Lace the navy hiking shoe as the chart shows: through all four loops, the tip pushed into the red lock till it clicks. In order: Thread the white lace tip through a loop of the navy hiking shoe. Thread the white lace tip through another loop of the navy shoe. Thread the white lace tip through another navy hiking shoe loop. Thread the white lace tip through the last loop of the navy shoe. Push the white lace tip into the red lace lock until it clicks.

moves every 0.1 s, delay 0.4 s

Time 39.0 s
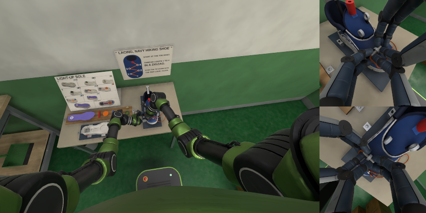C560 R481727364489595528552482584000t500493646i512508647m488504646e535649288 L472730362554559561574502432000t500505645i512493648m488498646e439653266 E492560

Rt500505498i500493497m500500501
hold
Rm500499499
Rm500499499
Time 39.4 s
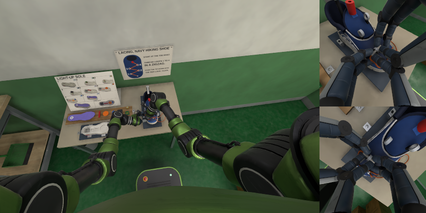C560 R481727364489595528552482584000t500494644i512508646m488502644e535649288 L472730362554559560574502432000t500505645i512493648m488498646e439653266 E492560

hold
hold
hold
hold
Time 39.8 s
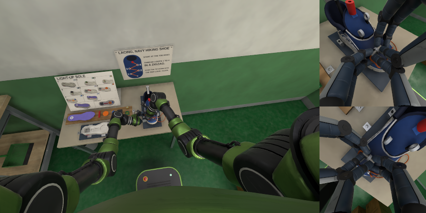C560 R481727364489595528552482584000t500493645i512508646m488503644e535649288 L472730362554559560574502432000t500505645i512493648m488498646e439653266 E492560

R502499499
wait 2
Rt500508496i500492496m500498499
Rt500510495i500490495m500496498 Lt500493496i500509495m500503498
Rt500512494i500489495m500495498 Lt500503499i500500498m500494500
Rt500513493i500487494m500494497 Lt500510500i500494498m500488501
Rt500514492i500486493m500493496 Lt500511501i500493499m500488501
